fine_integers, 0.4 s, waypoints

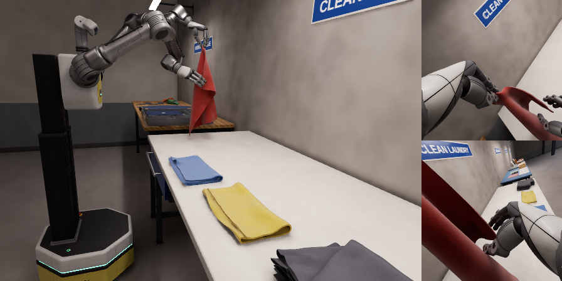R 695 -138 1192, 82 0 -57, 0 -100 0, 45, tips 14 20 134, 25 81 135, 6 81 135, -11 81 132. L 720 -73 1403, 26 0 -96, -87 42 -24, 0, tips 17 -41 134, 25 -56 136, 5 -53 136, -11 -51 131. Base. Camera 234 -1609 1227, 33 91 -24, 94 -33 3
69470,-13793,119244,-27857,-60,-14487,4470,1360,2034,13420,2481,8106,13545,645,8142,13520,-1127,8138,13160,72041,-7338,140289,-15636,24519,-2083,0,1697,-4111,13430,2493,-5643,13641,458,-5332,13643,-1125,-5112,13143,0,0,0

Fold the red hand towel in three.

70786,-13912,118368,-27818,-83,-14526,4457,1355,2016,13420,2477,8065,13542,643,8147,13516,-1126,8143,13157,72025,-7318,140324,-15635,24520,-2082,0,1997,-7110,12030,2065,-3676,12788,555,-4263,13042,-1126,-5185,13142,-2,0,0
